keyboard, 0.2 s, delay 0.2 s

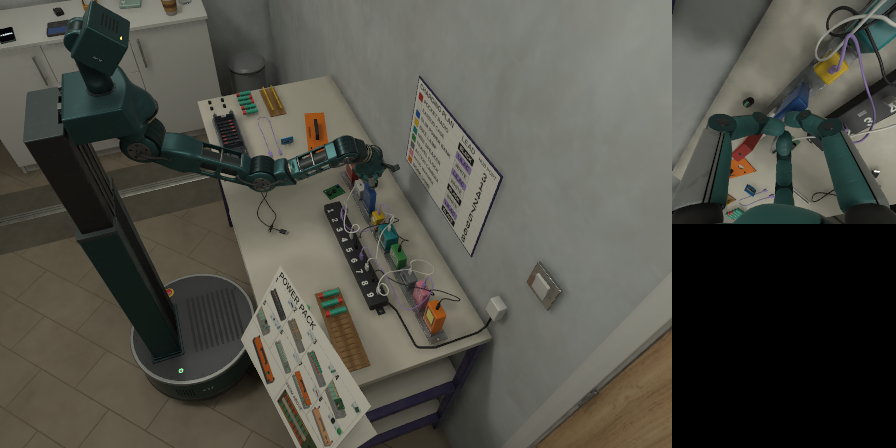R 132 1147 1138, 15 97 17, -83 22 -52, 3, tips 0 -8 137, 8 5 152, -10 5 137. Base. Camera 1298, 1 77 64, 100 -1 0

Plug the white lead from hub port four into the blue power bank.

> x3
